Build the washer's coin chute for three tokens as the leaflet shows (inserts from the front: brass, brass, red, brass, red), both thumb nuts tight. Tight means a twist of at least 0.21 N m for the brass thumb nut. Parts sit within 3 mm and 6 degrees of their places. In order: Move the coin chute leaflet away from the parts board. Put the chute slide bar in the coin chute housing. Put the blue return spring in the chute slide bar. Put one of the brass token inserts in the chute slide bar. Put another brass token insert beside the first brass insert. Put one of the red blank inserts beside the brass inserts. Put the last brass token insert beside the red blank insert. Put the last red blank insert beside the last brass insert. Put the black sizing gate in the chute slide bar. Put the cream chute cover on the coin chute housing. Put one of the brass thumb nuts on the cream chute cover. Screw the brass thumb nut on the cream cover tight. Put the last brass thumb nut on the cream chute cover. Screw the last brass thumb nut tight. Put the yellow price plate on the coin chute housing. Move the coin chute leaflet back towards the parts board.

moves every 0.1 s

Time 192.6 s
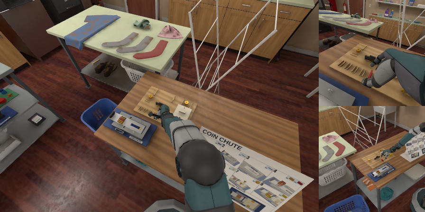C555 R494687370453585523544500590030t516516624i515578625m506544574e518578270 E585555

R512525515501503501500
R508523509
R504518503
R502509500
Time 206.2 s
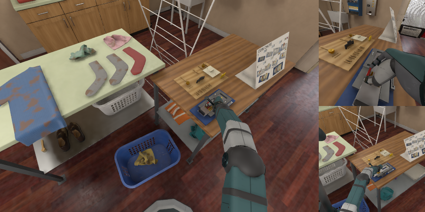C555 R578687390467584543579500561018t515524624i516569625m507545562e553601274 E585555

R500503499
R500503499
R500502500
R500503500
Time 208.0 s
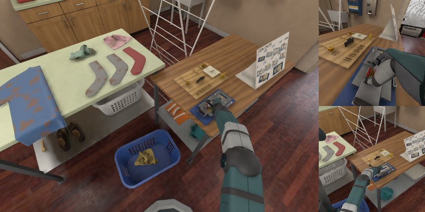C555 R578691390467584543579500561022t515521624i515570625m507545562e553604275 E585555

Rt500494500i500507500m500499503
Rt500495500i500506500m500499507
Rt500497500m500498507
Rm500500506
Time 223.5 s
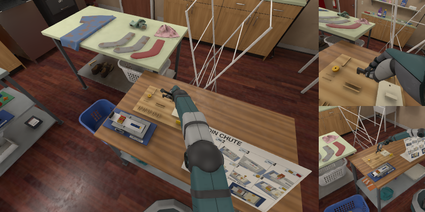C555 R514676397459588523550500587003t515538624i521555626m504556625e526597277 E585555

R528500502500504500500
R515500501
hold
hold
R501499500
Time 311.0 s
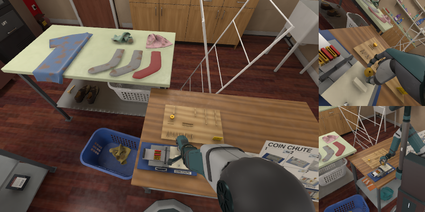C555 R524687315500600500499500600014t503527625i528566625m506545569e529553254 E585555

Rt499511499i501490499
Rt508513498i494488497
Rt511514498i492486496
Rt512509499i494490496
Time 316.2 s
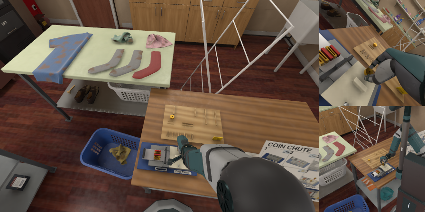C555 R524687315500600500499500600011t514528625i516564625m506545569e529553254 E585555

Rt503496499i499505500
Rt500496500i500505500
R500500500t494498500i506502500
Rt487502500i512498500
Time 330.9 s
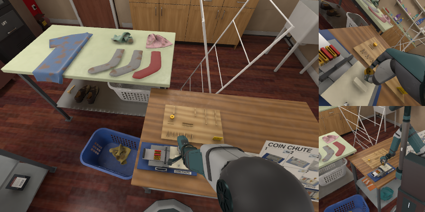C555 R524688315500600500499500600010t515529624i515564625m507543570e529553254 E585555

Rm500500497
Rm500500497
hold
Rm500500497
hold
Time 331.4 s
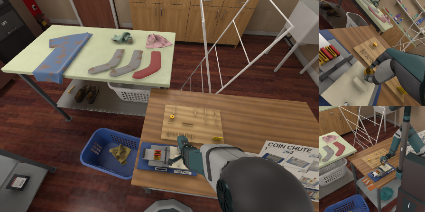C555 R524688315500600500499500600010t515529624i515564626m507544566e529553254 E585555

Rm500500497
hold
hold
Rm500501499
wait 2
Rt501507498i501493498m500499502
Rt500496500i500504500m500499503
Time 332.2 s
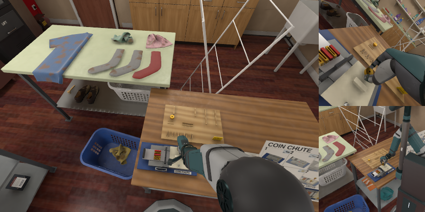C555 R524688315500600500499500600011t515528624i515565626m507544564e529553254 E585555

Rt498495500i501505500m500499503
Rt493497500i507503500m500500503
Rt487502500i512498500
Rt485507500i514493500m500500502
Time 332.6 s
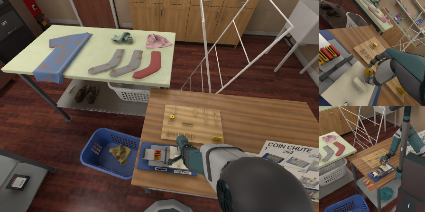C555 R524688315500600500499500600015t506526624i525567626m507543567e529553254 E585555

Rt490508500i509492500
Rt499510500i502491499m500500502
Rt508513499i495488497
Rt511514498i492486496
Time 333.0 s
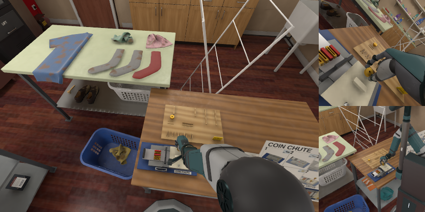C555 R524688315500600500499500600001t501535625i530558625m507543569e529553254 E585555

Rt512508499i494490497
Ri494490497
Rt512508499i494490496
Rt513509498i493490496m500500501
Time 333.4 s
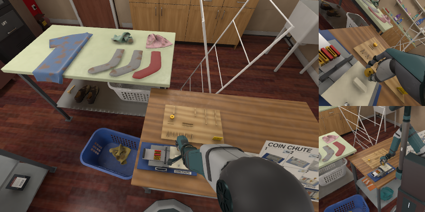C555 R524688315500600500499500600002t502534624i527559626m507543570e529553254 E585555

Rt515509497i494490495
Ri494489495
Rt517511497i494489496
Rt518512497
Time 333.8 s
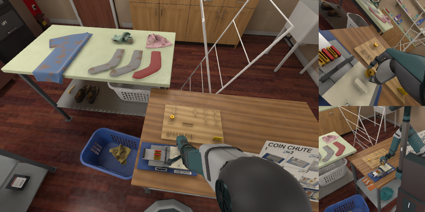C555 R523688315500600500498500600006t501532623i520562626m507543570e529553254 E585555

hold
Rt515497501i496503500
Rt516494502i496506500
Rt514494501i497506500
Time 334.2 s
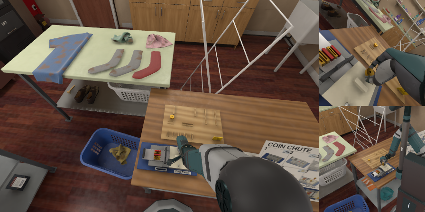C555 R523688315500600500498500600013t511527624i515566626m507543570e528553254 E585555

Rt501497500i503503500
Rt490501500i510499500
Rt485505500i515495500
Rt486508500i513493500
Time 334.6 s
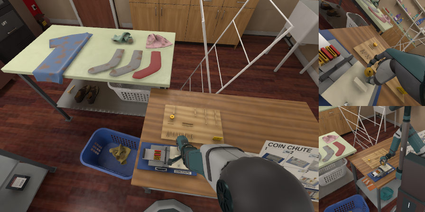C555 R524688315500600500499500600013t503527625i527566626m507543570e529553254 E585555

Rt494509500i506492499
Rt503512499i497489497
Rt510514498i492486496
Rt512509499
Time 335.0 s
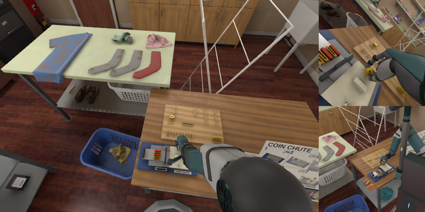C555 R524688315500600500499500600001t501535624i529559625m507543570e529553254 E585555

Rt512508499
Rt512508499i495490496
Rt513509498i494490496
Rt514509497i493490495
Rt515510497i493490496
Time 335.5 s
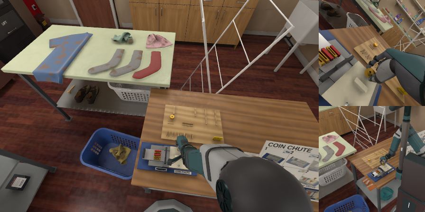C555 R524688315500600500499500600004t502533623i524560626m507543570e529553254 E585555

Rt517510497i494489496
Rt518512497i495489496
hold
Rt515512497
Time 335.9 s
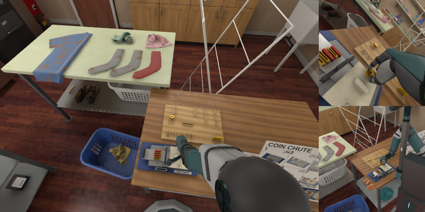C555 R523688315500600500498500600007t501531623i518562626m507543570e528553254 E585555

Rt515506499i498494498
Rt516497501i497504500
Rt515494502i496507500
hold
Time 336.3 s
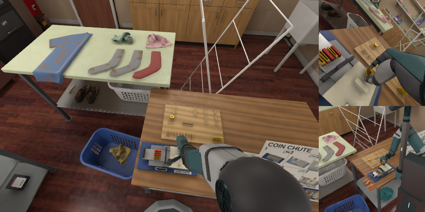C555 R524688315500600500499500600015t515526624i515567626m507543570e528553254 E585555

hold
Rt500499500i500501500
Rt499499500i501501500
Rt499500500i501500500
Ri500501500m499500502
hold
Rt500499500i500502500m500500502
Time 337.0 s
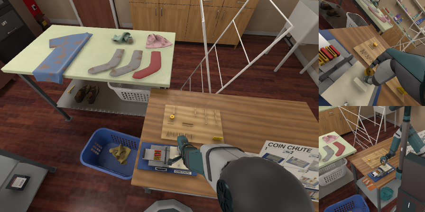C555 R524688315500600500499500600017t515524624i515569626m506543571e529553254 E585555

Rt500496500i500504500m500500502
hold
hold
hold
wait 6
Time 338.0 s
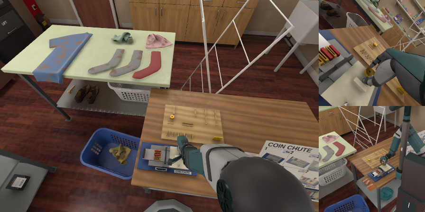C555 R524688315500600500499500600023t515521624i515573626m506543574e529553254 E585555

R500494500
R500487500
R499480505
R498476513500499500500
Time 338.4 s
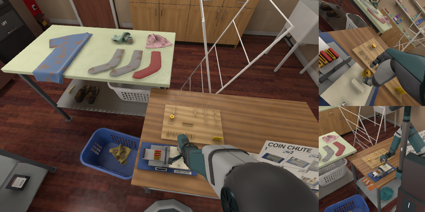C555 R524683316500600500499500600023t515521624i515573626m506543574e529550251 E585555

R497482528
R495492543500499500500
R494499551
R493500553500499500500t500499500i500501500
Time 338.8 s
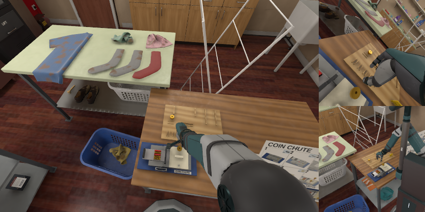C555 R522679331500600500498500600023t515521624i515573626m506543574e528553254 E585555

R494499553
R494499553501499500500
R494500553501499500500
R494500552
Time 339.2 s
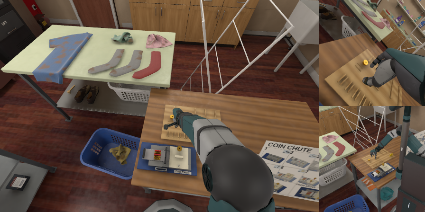C555 R520678353500600499496501600024t515520624i515574626m506543574e527563263 E585555

R495500545
R496499535501499500500
R497499521
hold
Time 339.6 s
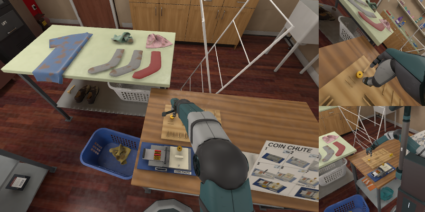C555 R518678368500600499495501600024t515520624i515574626m506543574e526573269 E585555

R500500501
hold
hold
R500510501
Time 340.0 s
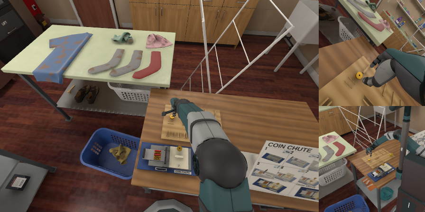C555 R518679369500600500495500600024t515520624i515574626m506543574e526574269 E585555

R500523503
R500534504
R500536504
R500532502
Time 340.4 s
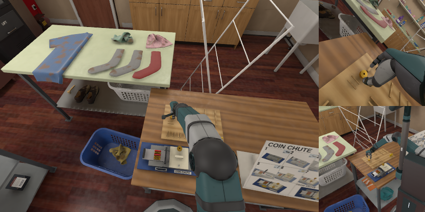C555 R518691370500600500495500600024t515520624i515574626m506543574e526582273 E585555

R500523500
R500513500
hold
hold
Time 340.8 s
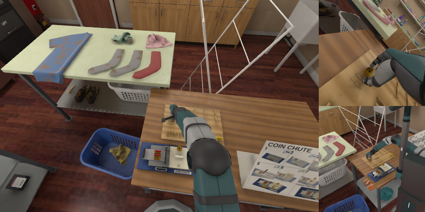C555 R518697370500600500495500600024t515520624i515574626m506543574e526587275 E585555

hold
R499500500
Rt500505500i500494500
hold
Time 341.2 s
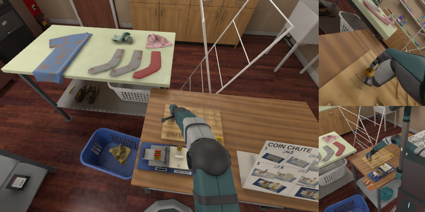C555 R518697371500600500495500600021t515522624i515572626m506543574e526587275 E585555

Rt500505500i500493500
Rt500505500i500493500
Rt500504500i500493500
Rt500504500
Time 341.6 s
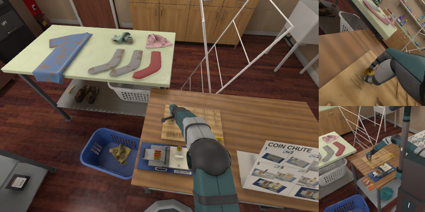C555 R518697371500600500495500600013t515526625i515565626m506543574e526587275 E585555

Rt500502499i500495498
R500500499t500507498i501490497m500500498
Rt501513497i502486496m500500497
Rt501515496i502487496m500500497
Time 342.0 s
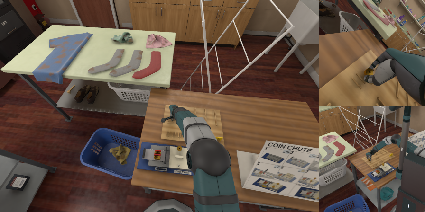C555 R518697370500600500495500600012t515526624i515563626m506543572e526587275 E585555

Rt502515496i502487496m500500497
Rm500500497
Rm500500497
Rm500500497
hold
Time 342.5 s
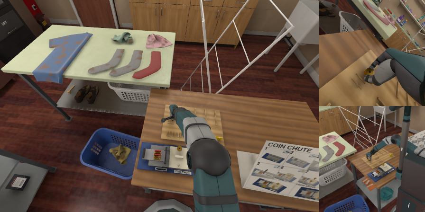C555 R518697370500600500495500600011t515527624i515563626m506544567e526587275 E585555

Rt501513497m500500497
R500498500
R500492500m500500497
R500484500t502514496m500501498
R500474499
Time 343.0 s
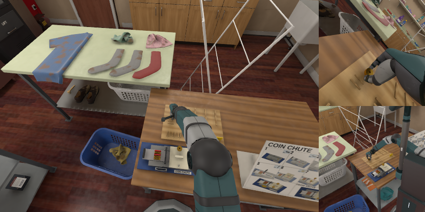C555 R518695371500600500495500600012t515527624i515563625m507544564e526585274 E585555

R500466498
R500460491
R501461481
R501474466
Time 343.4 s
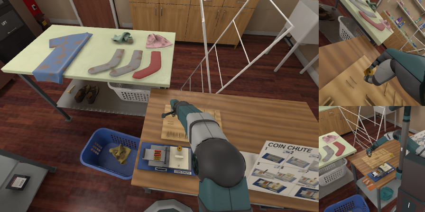C555 R518679367500600501495499600012t515527624i515563626m507545563e526572268 E585555

R501490454
R501499448
R502500447
R502500447
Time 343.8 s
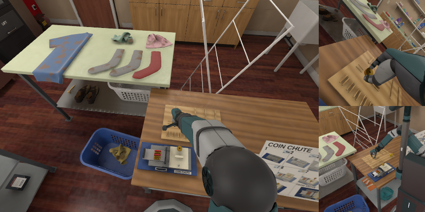C555 R518677347500600501495499600012t515527624i515563626m507545563e526558259 E585555

R501500447
R501501447
R501501447
R502500447499500500500
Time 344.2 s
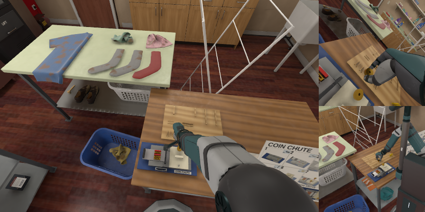C555 R519677325500600501495499600012t515527624i515563625m507545563e527549250 E585555

R502500447
R501500447
R501501450
R501500459
